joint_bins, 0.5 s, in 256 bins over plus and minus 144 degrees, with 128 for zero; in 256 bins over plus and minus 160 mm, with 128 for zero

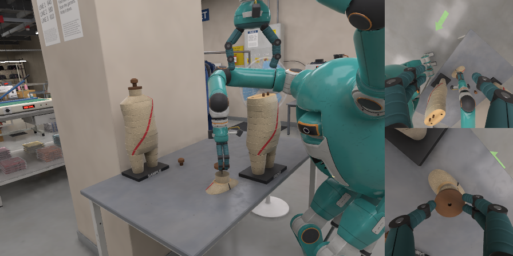R joints 120 46 -92 102 97 -73 -5, 474 -30 817, 0 2 -100, 8 100 2, 49, tips 0 -33 145, 12 33 146, -12 33 146. L joints 153 74 -81 92 -53 115 45, 428 204 1185, 0 0 -100, 97 -25 0, 89, tips 0 54 146, 12 -52 147, -12 -53 147. Torso joints 380. Base. Camera 659 878 1195, -9 -97 -24, -99 11 -7

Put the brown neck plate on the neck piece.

126 127 127 127 126 129 128 68 128 128 128 128 128 128 128 128 128 128 128 128 128 128 128 128 182 128 128 128 128 128 128 128 128 128 128 128 128 128
